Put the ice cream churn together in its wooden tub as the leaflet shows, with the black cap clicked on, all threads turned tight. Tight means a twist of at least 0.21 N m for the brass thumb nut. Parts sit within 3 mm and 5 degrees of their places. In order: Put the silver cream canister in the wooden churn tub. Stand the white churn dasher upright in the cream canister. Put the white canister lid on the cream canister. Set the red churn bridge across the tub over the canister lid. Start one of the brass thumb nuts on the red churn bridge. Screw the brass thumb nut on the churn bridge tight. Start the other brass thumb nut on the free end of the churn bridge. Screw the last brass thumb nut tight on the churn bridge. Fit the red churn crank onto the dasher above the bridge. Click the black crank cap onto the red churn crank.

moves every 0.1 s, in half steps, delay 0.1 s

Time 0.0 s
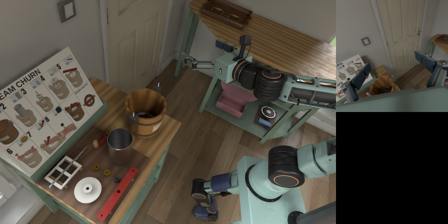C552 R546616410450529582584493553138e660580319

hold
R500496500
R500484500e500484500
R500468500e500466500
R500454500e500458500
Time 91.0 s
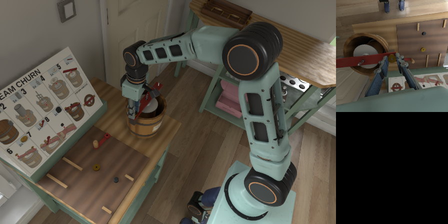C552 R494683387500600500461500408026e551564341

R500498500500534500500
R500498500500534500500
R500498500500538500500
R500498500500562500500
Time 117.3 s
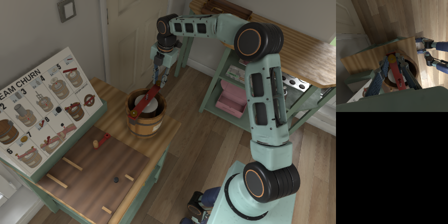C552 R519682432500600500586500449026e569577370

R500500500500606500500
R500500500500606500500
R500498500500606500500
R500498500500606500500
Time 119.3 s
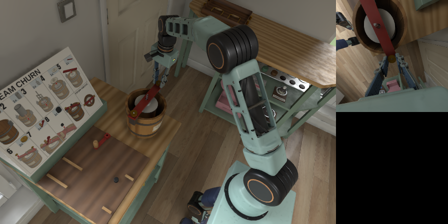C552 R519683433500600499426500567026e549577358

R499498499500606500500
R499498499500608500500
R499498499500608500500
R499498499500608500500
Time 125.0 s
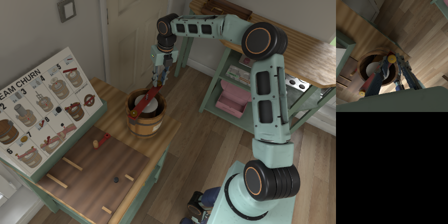C552 R519682433500600500593500536027e575579374

R500500500500606500500
R500500500500606500500
R500500500500606500500
R500500500500606500500
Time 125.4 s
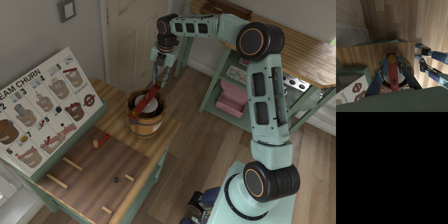C552 R519682433500600499591500459027e570578371

R500500500500608500500
R499500499500602500500
R499500499500578500500
R499498499500550500500
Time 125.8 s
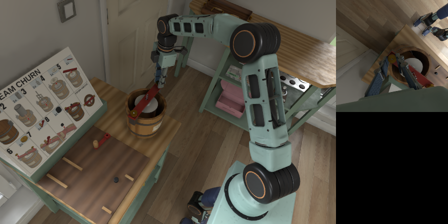C552 R519683433500600499537499407027e565576368

R500498500500538500500
R500498500500534500500
R500498500500534500500
R499498499500540500500
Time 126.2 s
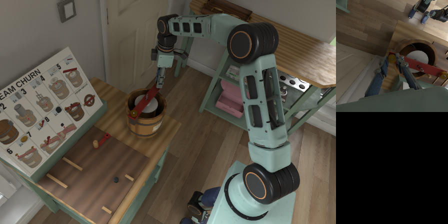C552 R519683432500600499508499400027e563576366

R499498499500566500500
R499498499500592500500
R500498500500602500500
R500498500500606500500
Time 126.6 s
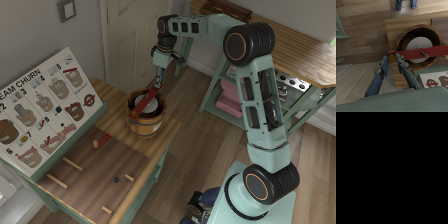C552 R519683432500600499455499411027e560575364

R500498500500608500500
R500498500500602500500
R500498500500576500500
R500498500500550500500
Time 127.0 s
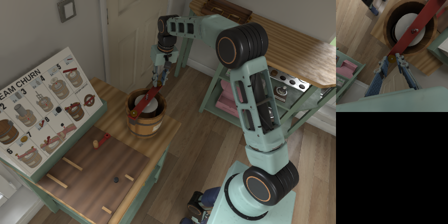C552 R519683432500600500406500467027e555576361

R500498500500538500500
R500498500500536500500
R500498500500536500500
R500498500500540500500
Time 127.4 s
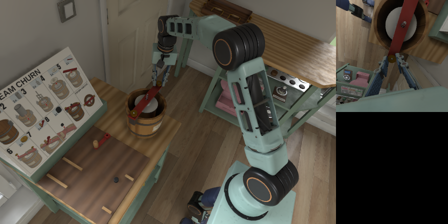C552 R519683432500600500400500497027e553576360

R500498500500564500500
R500498500500592500500
R500498500500604500500
R500498500500606500500
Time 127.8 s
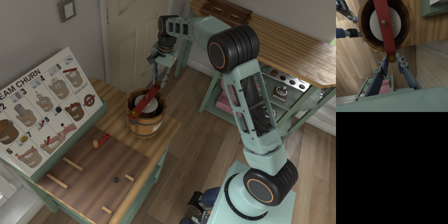C552 R519683432500600500414500550027e549577358

R500498500500606500500
R500498500500606500500
R500498500500606500500
R500498500500606500500
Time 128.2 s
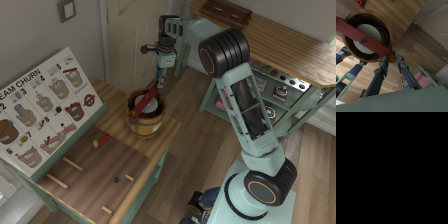C552 R519683433500600499476500597027e544578356

R500498500500608500500
R500498500499608499500
R500498500499606499500
R499498499500602500500
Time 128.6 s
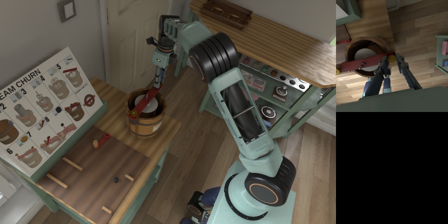C552 R519683433500600499554501584027e539581353

R499498499500584500500
R499498499500562500511
R499498499500532500500
R501498499500506500500
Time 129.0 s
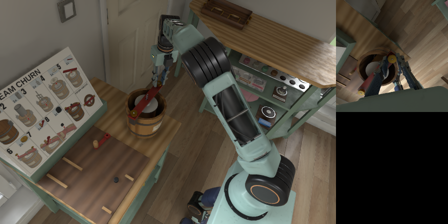C552 R519683433500600500589500545028e534583351

R503500500499478499500
R503502500499452499500
R500500500500424500500
R500500500500404500500
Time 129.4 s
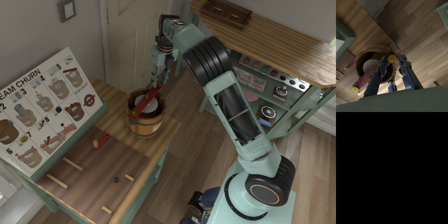C552 R519683432500600499578500562038e535583352

R500500500500394500500
R500500500500394500500
R500498500500394500500
R500500500500394500500
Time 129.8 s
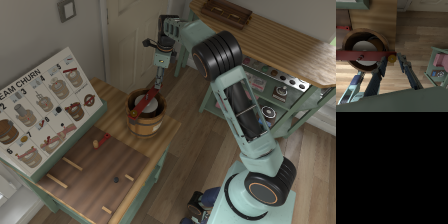C552 R519682432500600499511501599038e540580354

R500500500500392500500
R500500500500394500500
R500500500499394501500
R500500500499392501500
